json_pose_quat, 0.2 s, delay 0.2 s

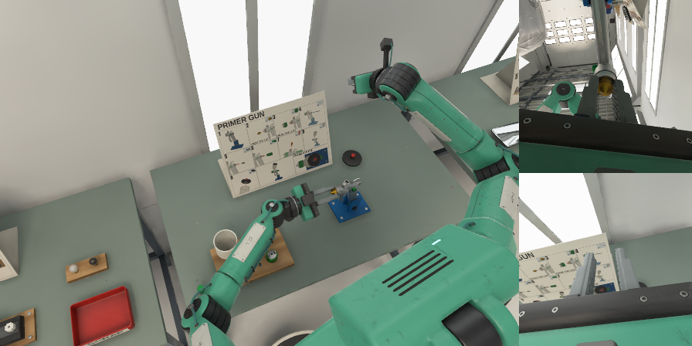R 636 -485 447, 75 -20 -63, -26 -97 0, 26. L 478 -316 173, -20 -98 0, 94 -19 29, 19. Base. Camera 113 189 1180, 46 -29 -84, -55 -84 -1
{"right": {"position": [0.636, -0.485, 0.447], "rotation": [0.054, 0.895, -0.118, 0.426], "gripper": 0.026}, "left": {"position": [0.478, -0.316, 0.173], "rotation": [0.522, 0.606, 0.362, -0.478], "gripper": 0.019}, "base": [0.000, 0.000, 0.000]}

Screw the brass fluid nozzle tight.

{"left": {"position": [0.477, -0.316, 0.174], "rotation": [0.678, 0.700, 0.071, -0.213], "gripper": 0.000}}
